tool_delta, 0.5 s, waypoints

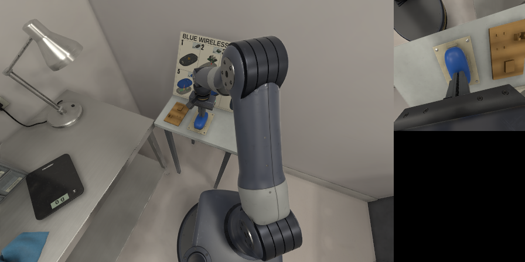R 25 628 505, 0 100 0, -93 0 37, 3. Base. Camera 1532, 0 84 54, 100 0 0

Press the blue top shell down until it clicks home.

R500500463500500501541 B500500500
